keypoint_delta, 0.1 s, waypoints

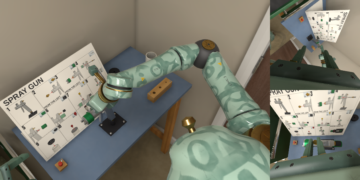R -150 673 487, -50 81 30, 51 0 86, 14. L -274 579 210, 17 64 75, -18 -73 66, 60. Base. Camera 905, 0 78 63, 100 0 0

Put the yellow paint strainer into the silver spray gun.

R499509500504500504500500496 L499501500502497500502498500 B500500500
